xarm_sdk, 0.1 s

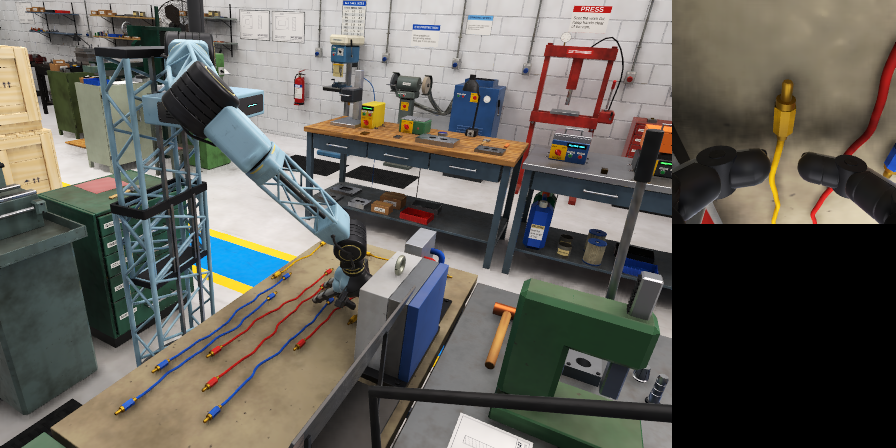R 660 -124 20, 4 35 -93, -98 19 3, 19, tips 0 -22 158, 30 125 157, 0 20 160, -30 125 157. Base. Camera 925 -1160 746, -29 87 -40, 94 34 5
arm.set_servo_cartesian([660.2, -123.6, 19.7, 178.2, 20.8, -101.5])
arm.set_gripper_position(108)
arm.move_thumb(0.0, -22.2, 157.6)
arm.move_index(30.3, 125.1, 156.6)
arm.move_middle(0.0, 20.4, 160.2)
arm.move_ring(-30.3, 125.1, 156.6)
base.move(0.0, 0.0, 0.0)

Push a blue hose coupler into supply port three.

arm.set_servo_cartesian([663.4, -125.0, 17.5, 177.1, 20.6, -101.6])
arm.set_gripper_position(121)
arm.move_thumb(0.0, -24.9, 157.8)
arm.move_index(30.3, 125.3, 156.8)
arm.move_middle(0.0, 20.1, 160.3)
arm.move_ring(-30.3, 125.3, 156.8)
base.move(0.1, 0.0, 0.0)
